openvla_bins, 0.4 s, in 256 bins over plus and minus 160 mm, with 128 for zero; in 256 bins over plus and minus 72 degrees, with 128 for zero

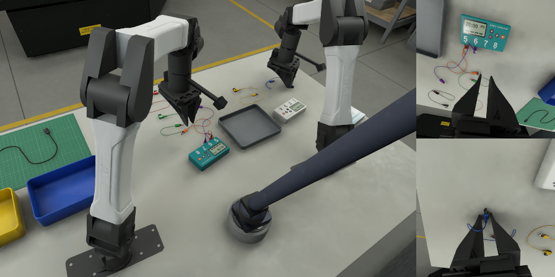R 308 -206 1056, -6 68 73, -52 60 -61, 19. L -51 -48 765, -8 67 74, -74 46 -50, 18. Camera 631, 6 -68 -73

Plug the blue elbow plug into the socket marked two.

131 129 123 128 131 130 66 128 128 128 128 128 128 61
